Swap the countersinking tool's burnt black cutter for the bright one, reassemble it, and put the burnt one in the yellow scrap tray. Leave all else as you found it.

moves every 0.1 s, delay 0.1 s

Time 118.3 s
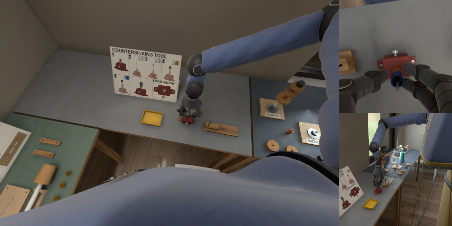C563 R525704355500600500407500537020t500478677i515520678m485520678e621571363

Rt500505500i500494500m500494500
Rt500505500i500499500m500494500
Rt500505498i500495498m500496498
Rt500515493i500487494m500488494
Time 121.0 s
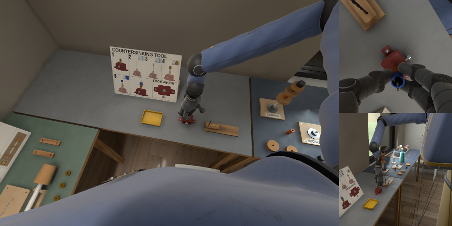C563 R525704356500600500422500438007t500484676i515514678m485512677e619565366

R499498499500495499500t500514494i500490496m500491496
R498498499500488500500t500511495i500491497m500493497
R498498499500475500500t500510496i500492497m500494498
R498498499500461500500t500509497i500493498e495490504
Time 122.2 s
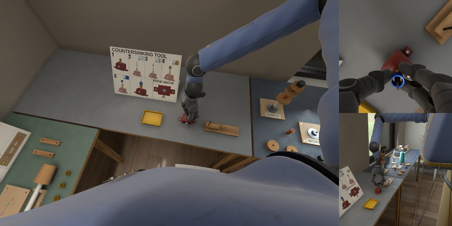C563 R524704356500600500561500420008t500483676i515514678m485514678e610554371

R499498498500450500500
R499498498500450499500
R500498498500450499500e490487505
R500498498500451500500
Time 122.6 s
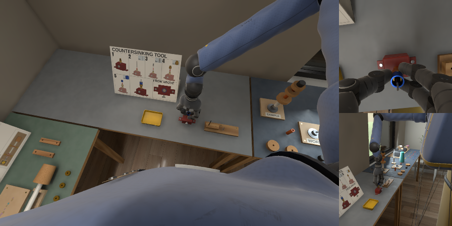C563 R524704355500600500598500482008t500483676i515515678m485514678e605548373

R500498498500451500500e492487504
R501498498500450500500
R500498499500450500500e489486504
R501498499500450500500
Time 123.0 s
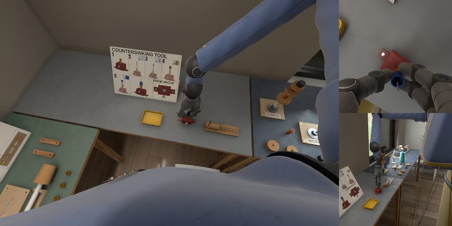C563 R524704355500600500585500553008t500483676i515514678m485513678e600543375

R501498499500450500500
R501498499500453500500t500507497i500495498m500496498
R500498500500466500500t500502499i500498499m500499499e499497500
R500498500500481500500t500499500i500501500m500501500e511508498
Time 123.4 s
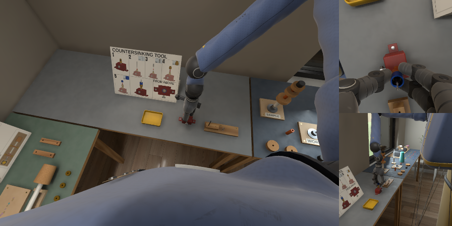C563 R525704354500600500531500595009t500482676i515514678m485513678e597539376

R500498499500492500500t500498500i500502500m500503500
Rt500497500i500504500m500504500
Rt500497500i500504500m500505500
Rt500496500i500506500m500506501
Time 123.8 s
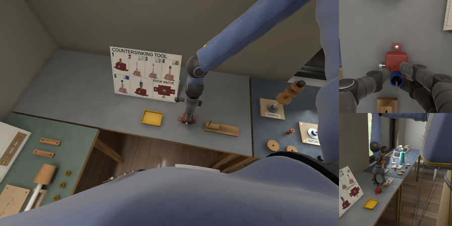C563 R525704354500600500520500598016t500479677i515517678m485516678e598540375

Rt500499500i500504500m500504500
R498499499500504500500i500502500e511511497
R497499499500509500500m500501500e519519494
R498499498500522500500e532534488
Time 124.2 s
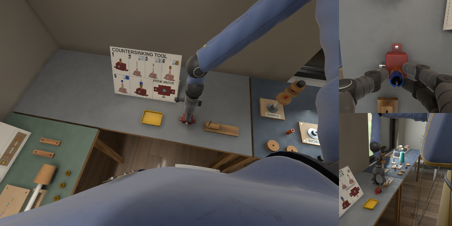C563 R525703354500600500524500597022t500477677i515522678m485521678e602544374

R498499499500537500500e531535487
R499500499500546499500
R497499500501549499500
R497499500501550500500
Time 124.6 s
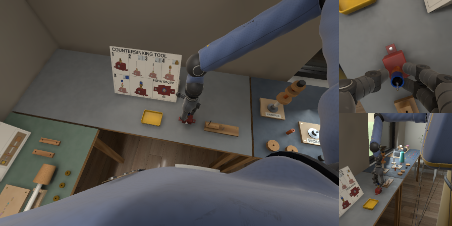C563 R524703355500600500571500570022t500477677i515522678m485521678e610554371

R498499500500551500500
R499499500500551500500e510511494
R499499500500551500500
R499499501501550500500
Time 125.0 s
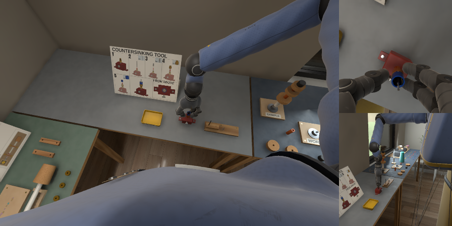C563 R524704355500600500600500502022t500477677i515522678m485521678e615560368

R500499500501550499500e509511495
R499499500500551500500
R499499500500551500500
R500499500500551500500e507510494
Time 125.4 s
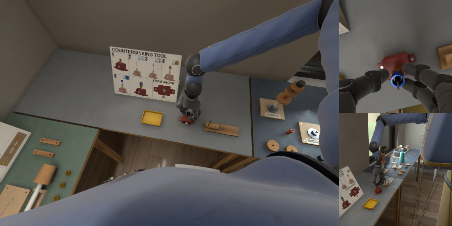C563 R524704356500600500575500434022t500477677i515522678m485521678e618566366

R500499499500550499500
R500498500500550499500
R500499499500550500500e509511493
R501499499501550500500
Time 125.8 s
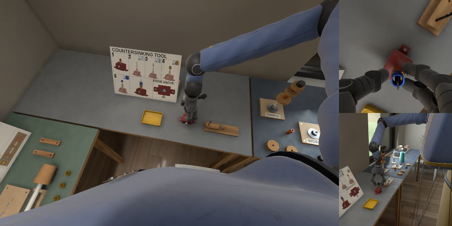C563 R524704356500600500510500401022t500477677i515522678m485521678e620570364

R501499499501549500500
R500499498500547500500e507509494
R500499498500546500500
R499499499500545500500e502501498
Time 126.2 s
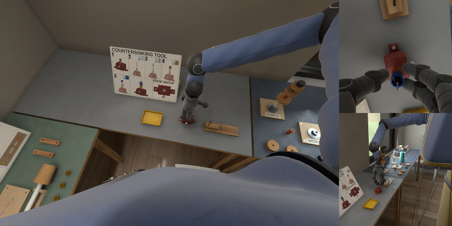C563 R525703356500600500442500418022t500477677i515522678m485521678e623574362

R500499498500546500500
R500499498500548500500e504504496
R500499497500549500500
R499498498500548500500
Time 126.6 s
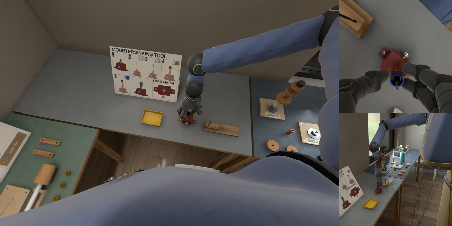C563 R525704356500600500403500474022t500477677i515522678m485521678e624575361

R499499497500548500500e505510494
R499499497500548500500
R499499498500548500500e504507495
R499499498500549499500
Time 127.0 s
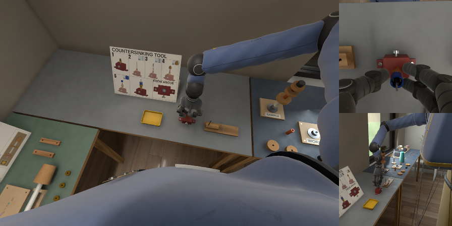C563 R525704355500600500410500543022t500477677i515522678m485521678e625579359

R498499498500549500500
R497499498500548500500e504509495
R498499498500547500500t500503500i500498500m500498500
R498498499500536500500t500505500i500495500m500495500
